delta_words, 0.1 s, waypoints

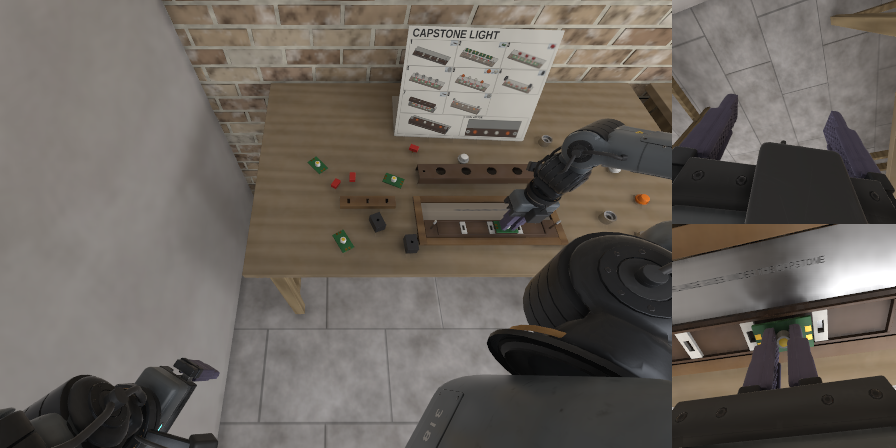R 464 691 352, -3 100 -6, 100 3 0, 14. L -216 489 -47, 0 100 0, 45 0 89, 94. Base. Head -52 63. Camera 1566, 0 89 45, 100 0 0

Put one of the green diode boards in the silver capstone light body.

R down 3 away 1 tipaway 0 close 14 L right 0 B500500500 E505499
